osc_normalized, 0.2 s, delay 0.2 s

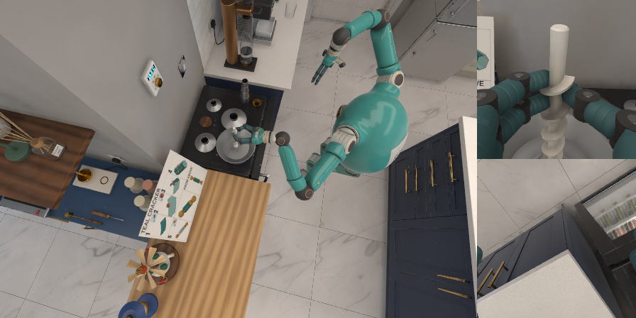R 372 5 1153, 0 0 -100, 0 100 0, 126, tips 0 -75 146, 12 74 147, -12 74 147. L 471 602 1161, 86 47 -21, 48 -88 0, 7, tips 0 12 145, 12 -12 147, -12 -12 147. Base. Camera 114 916 2135, 24 -22 -95, -72 -69 -3

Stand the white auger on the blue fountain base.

[0.000, 0.000, 0.000, 0.000, 0.000, 0.000, -1.00, 0.000, 0.000, 0.000, 0.000, 0.000, 0.000, 0.000, 0.000, 0.000, 0.002, 0.001, -0.021, 0.000, -0.010, 0.006, 1.00, 0.000, 0.000, 0.000, 0.000, 0.000, 0.000, 0.000, 0.000, 0.000, 0.000, 0.000, 0.000]
